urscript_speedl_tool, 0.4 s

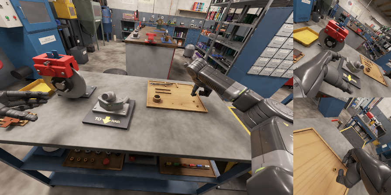R 351 381 522, 0 100 0, 97 0 25, 11, tips 17 29 106, 18 65 108, 6 44 74, -10 40 66, -21 39 60. L -306 252 238, 86 37 36, 42 -9 -90, 96, tips 15 12 123, 21 -106 124, 4 -106 125, -13 -107 122, -28 -104 102. Base. Head -26 28. Camera 436, 6 63 78, 100 -9 0

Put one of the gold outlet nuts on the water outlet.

speedl(in_tool([-0.002, -0.003, 0.060, 0.00, 0.00, 0.19]), a=5) # right
rq_move(225) # right
set_thumb([0.000, 0.000, 0.000]) # right
set_index([0.000, 0.000, 0.000]) # right
set_middle([0.000, 0.000, 0.000]) # right
set_ring([0.000, 0.000, 0.000]) # right
set_little([0.000, 0.000, 0.000]) # right
speedl(in_tool([0.000, 0.000, 0.000, 0.00, 0.00, 0.00]), a=5) # left
rq_move(0) # left
set_thumb([0.000, 0.000, 0.000]) # left
set_index([0.000, 0.000, 0.000]) # left
set_middle([0.000, 0.000, 0.000]) # left
set_ring([0.000, 0.000, 0.000]) # left
set_little([0.000, 0.000, 0.000]) # left
set_base([0.000, 0.000, 0.000])
set_head([0.00, 0.00])
